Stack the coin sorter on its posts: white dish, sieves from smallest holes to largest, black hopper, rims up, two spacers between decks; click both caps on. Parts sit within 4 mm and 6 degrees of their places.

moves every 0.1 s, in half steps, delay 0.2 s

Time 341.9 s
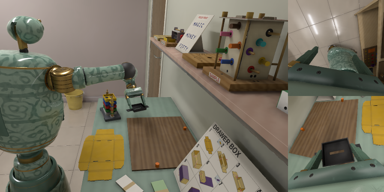C524 R498646537537571440415501448088e484578504 L345696574500600500593500464110e311658512

R466456513500466502500
R464458511498466502500
R464460511498466500500
R462462512500466500500
R459466514500466500500
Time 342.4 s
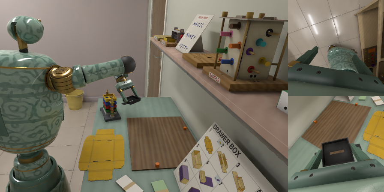C524 R488635540555570455436500423088e484569503 L345696574500600500593500464110e311658512

R457470514500466500500
R457474514500466500500
R455478515500466500500
R453482515500464500500
R449488516500464500500
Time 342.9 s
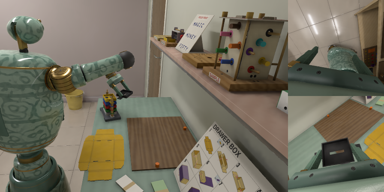C524 R478627544566570474463500407088e482563503 L345696574500600500593500464110e311658512

R449492516500466500500
R447496516500466500500e491510519
R447498518500466500500e486506522
R447498518500466500500e480490523
R445498518500464500500
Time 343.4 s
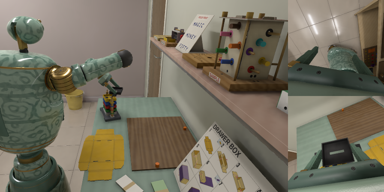C524 R463624549571570500499500400088e479562507 L345696574500600500593500464110e311658512

R443500515500466502500
R449504516500468502500
R457508516500472500500
R466512511500478500500
R477516504500486500500
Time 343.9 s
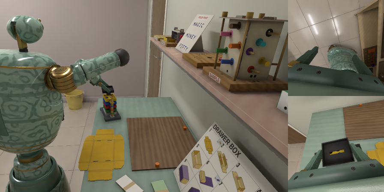C524 R448624554567571522531500405088e475562514 L345696574500600500593500463110e310657513

R488516502500492500500
R494512501
R498506500
hold
hold
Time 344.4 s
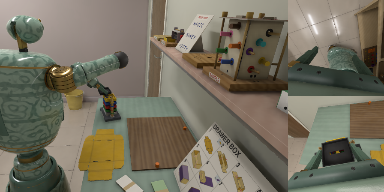C524 R443628555565570528540500408088e473566517 L345696574500600500593500464110e310657513

hold
R513500506
R525500510e525526480
R532502513e524530477
R532504513
R519504507
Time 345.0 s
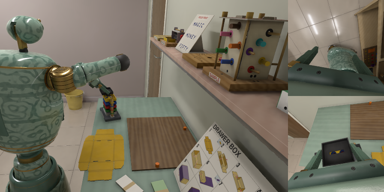C524 R447629557565571528540500408088e475569515 L345696574500600500593500464110e310658512

R506508503
R500510502
R500512500
R500508498
hold
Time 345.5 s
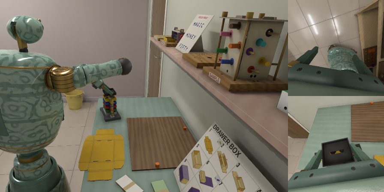C524 R451631559565571528540500408088e478574512 L345696574500600500593500464110e310658513

hold
hold
R498506500
R500512500
R500512500
R500510498500500500508
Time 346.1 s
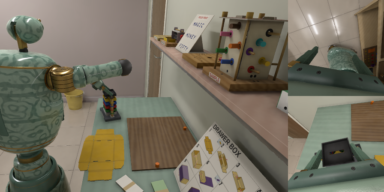C524 R451633559565571528540500408088e478575512 L345696574500600500593500464110e310658513

hold
hold
hold
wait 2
R490488496
R481474491
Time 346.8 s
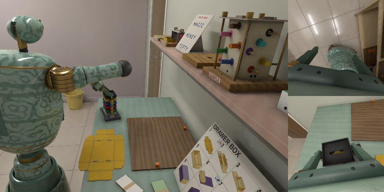C524 R451634559565571528540500408096e478577512 L345696574500600500593500464110e310658513

R472462487
R472460485
R490470486500502500500
R514484488500504500494
R542500490500506500500
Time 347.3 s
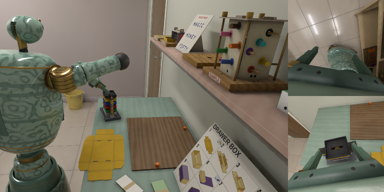C524 R446627556565570529540500408096e475568515 L345696574500600500593500464110e310658513

R566510492500508500492e545538448
R585518489500510500500
R597522487500510500493
R604522484500512500500
R604522480500512498495
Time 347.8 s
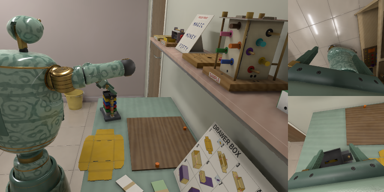C524 R462629553567571524533500406075e483572504 L345696574500600500593500464110e310658513

R603522476500510498500
R601522473502510500495
R602522471502512500500
R600522469500512498496
R600522467500510498500
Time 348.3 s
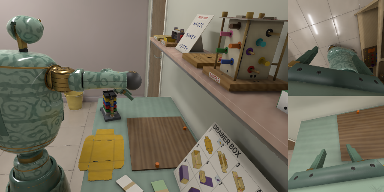C524 R490635547568571516523500403066e492583481 L345696574500600500593500464110e310658513

R599522465500510500496
R597522463502512500500
R597524463502512500497
R599522465500510498500
R599522465500510498496
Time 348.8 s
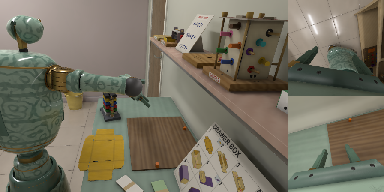C524 R518642537570571508512500401055e494585465 L345696574500600500593500464110e310658513

R597522465502512500500
R597522465502512500496
R597524465500510500500
R597524465500510500496
R597522465502510500500
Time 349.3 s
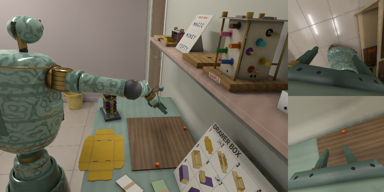C524 R546648527571571500501500400047e494586459 L345696574500600500593500464110e310658513

R594522466502512500500e501506531
R581526472502510498500
R566528480502508498500
R541528486
R519524495500502500497
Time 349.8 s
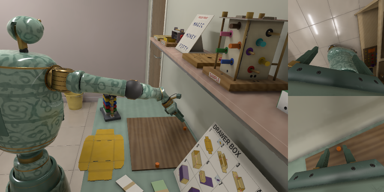C524 R571656518570571493491500400043e494588465 L345696574500600500593500464110e311658512

R506516501
R500508502
hold
R498500502
hold
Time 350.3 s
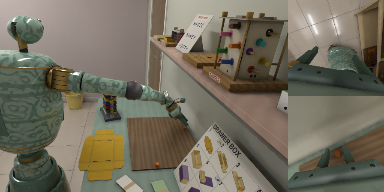C524 R575661516570571492489500401040e493592470 L345696574500600500593500464110e311658512

hold
R500510502500500500493
R498520502500500500489
R498530502
R500532500
R500528500
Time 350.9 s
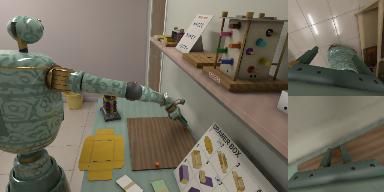C524 R575664517570571492489500401029e493593472 L345696574500600500593500464110e311658512

R500518500
R498508500
hold
hold
R500498498502500500471
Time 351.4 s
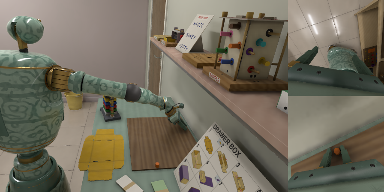C524 R575670517570571492489500401029e492596475 L345696574500600500593500464110e311658512

hold
hold
hold
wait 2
R500492500
R498482500
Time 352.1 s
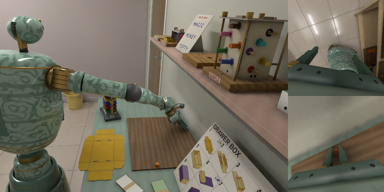C524 R575670517570571493489500401017e492596474 L345696574500600500593500464110e311658512

R496464501
R491450503500498498500
R479448507500494500500
R464452513500492500500
R444458522500488500500
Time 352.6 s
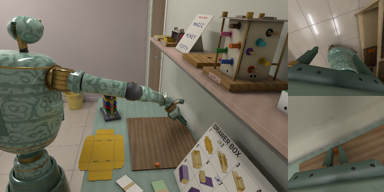C524 R574661517571570494490501400017e493593470 L345696574500600500593500464110e311658512

R427464529500484500500
R416466533500480500500
R409464536500480500500
R409464536500480502500
R409466536498480502500
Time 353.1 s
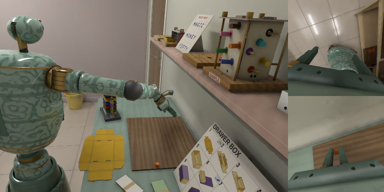C524 R555650525571570504505501400017e494587458 L345696574500600500593500464110e311658512

R409466536500480500500
R409466536500480500500
R409466536500478500500e502488502
R409466536500478502500
R409464536500480502500
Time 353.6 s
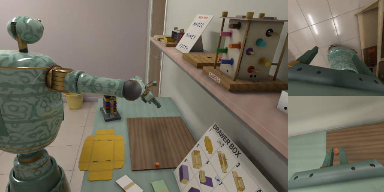C524 R530640534569570518525500403017e493584454 L345696574500600500593500464110e311658512

R407466536500480502500
R407468538500480500500
R407470538500478500500
R405474538500478500500
R405476538500480502500
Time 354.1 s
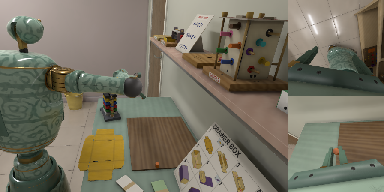C524 R505630544564570531543501410017e494582458 L345696574500600500593500464110e311658512

R405480538500480502500
R405482538500478500500e496492562
R405486538500478500500e491488571
R403488537500480500500
R403492537500480500500
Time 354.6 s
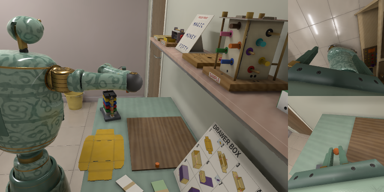C524 R479624555557570544561501420017e494581472 L345696574500600500593500464110e311658512

R405496536500480500500
R405500536500480502500
R410502534500480502500
R420506530500482500500
R435512524500486500500
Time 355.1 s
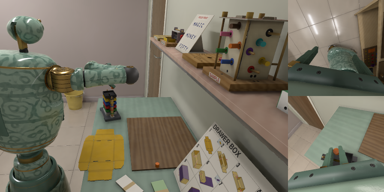C524 R455623564548570552573500432017e489580494 L345696574500600500593500464110e311658512

R459516516500490500500
R479518507
R492512501
R498504500
hold
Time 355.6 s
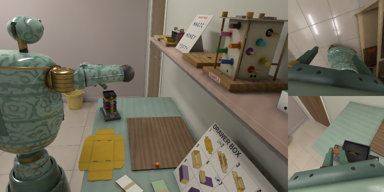C524 R440627570542570557580500441017e482582507 L345696574500600500593500464110e311658512

hold
R505500507
R512500516
R515502519502500500500
R515504519
R510506512
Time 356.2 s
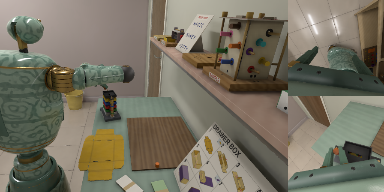C524 R441628571542570557580500441017e482583507 L345696574500600500593500464110e311658512

R503508505
R500510500
R498514498
R500516498
R498514500500498500500
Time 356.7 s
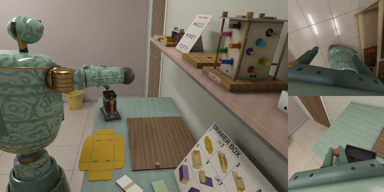C524 R443630574542570558580501441017e483585506 L345696574500600500593500464110e311658512

hold
hold
R500508498
R500514498
R500518498
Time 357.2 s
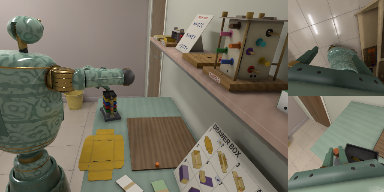C524 R443632574542569558581501441017e483586506 L345696574500600500593500464110e311658512

R500522498
hold
hold
hold
R498512500
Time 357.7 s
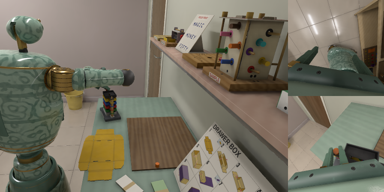C524 R443633574543568560581501441017e483587505 L345696573500600500593500464110e311658512

R498504500
R498500498
R498494498
hold
hold
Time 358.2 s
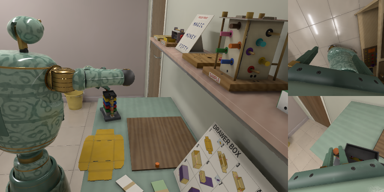C524 R443633574542570558581501441017e483587505 L345696574500600500593500464110e311658512

hold
R498496500500500500510
R498498500500500500504
R498500500
hold
hold
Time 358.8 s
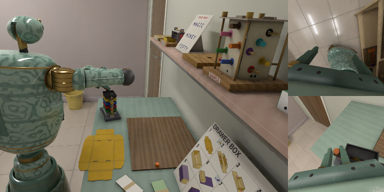C524 R443632574542570558581501441021e483586506 L345696574500600500593500464110e311658512

hold
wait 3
R493488491
R488474484500500500503
R484462475500502500500
R483458465
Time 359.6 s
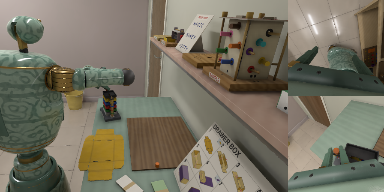C524 R443632574542570558581501441021e483586506 L345696574500600500593500464110e311658512

R498466461500506500500
R516476460500512500500
R541488456500518500500
R560496451498522500500
R574498443498526500500
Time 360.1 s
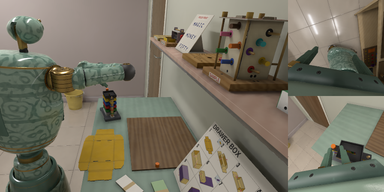C524 R442623565544570556578501437024e484578504 L345696574500600500593500464110e311658512

R583500438500530500500
R585500436500530500500
R585500436500530500503
R583500436498532500500
R583500436498532498500
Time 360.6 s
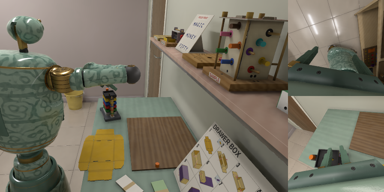C524 R462622549556570544560501420024e492577485 L345696574500600500593500464110e311658512

R581502434500532498500
R580504430500532500500
R577506425498532500500
R571510422500532500500
R563516419500532500500
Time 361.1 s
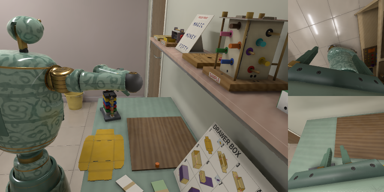C524 R485623531567570525534501406027e494579461 L345696574500600500593500464110e311658512

R558518416498532500503
R552522413498532498500
R546526410500532498500
R541528409500530500500
R537530407500530500503e470506435
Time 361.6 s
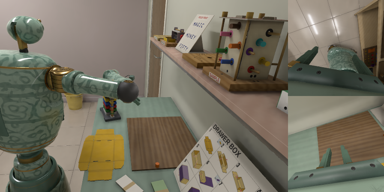C524 R502628508571570504505500400030e490581439 L345696574500600500593500464110e311658512

R531534406500530500500e465510438
R529534407500530500500e466504446
R529534407500530500500e465500450
R529534407500530500503e465500452
R529534405498530500500e466500456
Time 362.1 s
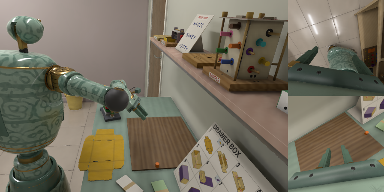C524 R512637483569570483476501403033e480582421 L345696574500600500593500464110e311658512

R529534405498530500500e469502465
R529534407500530500500e471498467
R529532407500530500503e474500474
R527534407500530500500e477502478
R526534413500528500500e482502483
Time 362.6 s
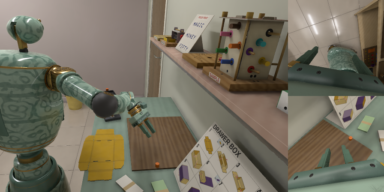C524 R521646457561570464449501414036e471582410 L345696574500600500593500464110e310658512

R522536424500524500500e489504490
R518536440500518500500e496506497
R512530465500512500500
R504522485
R501514494
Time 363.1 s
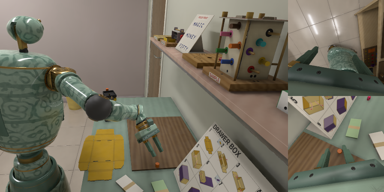C524 R527657435551570450430500429039e467584406 L345696574500600500593500464110e311658512

R500506500
hold
R500500500
hold
R498500500
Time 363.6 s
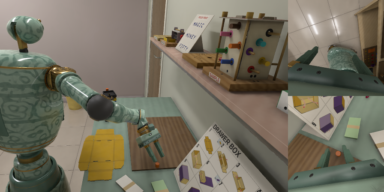C524 R528660433550570449428500430039e468584407 L345696574500600500593500464110e311658512

R498502500500500500493
R498510500
R498520498500502502491
R500528498
R500532500e512508512
R498526500e509508509
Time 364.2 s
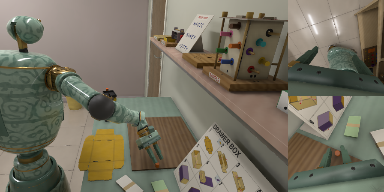C524 R528664432549571448428500431029e470584408 L345696574500600500593500464110e311658512

R498518500e507504507
R500510500e502506502
Re500502500
hold
R498498500500500500471
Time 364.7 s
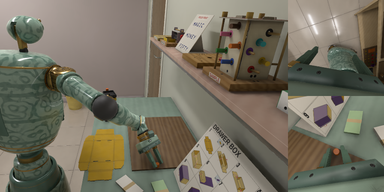C524 R528669432549571449428500431029e472586411 L345696574500600500593500464110e310658513

hold
hold
hold
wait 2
R500492500
R500482500
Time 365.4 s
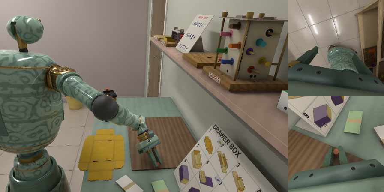C524 R528669432549571449428500431017e472586411 L345696574500600500593500464110e310658513

R498464502
R496450510500498500500
R492450525500494500500e486494486
R486458540500492498500e496500497
R478466563500488498500e512498512
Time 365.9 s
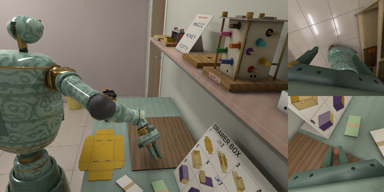C524 R527661434549571450428500430017e470584408 L345696574500600500593500464110e310658513

R473472583498484500500e526502526
R469474594498480500500
R468476598500480500500
R467476596500480502500
R466474598500480502500
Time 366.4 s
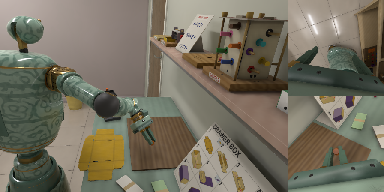C524 R520652455557570457440500420017e473584412 L345696574500600500593500464110e311658512

R466474598500480500500
R466474598500482500500
R466474598502482500500
R466474598502480500500
R463474595500480500500
